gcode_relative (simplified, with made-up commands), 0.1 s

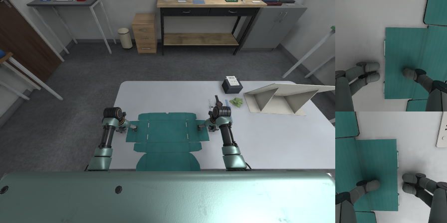R 439 -268 1, 0 8 -100, 1 -100 -8, 41, tips 0 -30 129, 12 28 130, -12 29 130. L 432 269 1, 0 -8 -100, 1 -100 8, 42, tips 0 30 130, 12 -29 130, -12 -28 130. Base. Head 0 57. Camera 122 0 741, 54 0 -84, 0 -100 0

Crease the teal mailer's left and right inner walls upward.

T1 G91 G1 X-0.9 Y4.3 Z0.3
T2 G91 G1 X0.0 Y-3.9 Z0.1
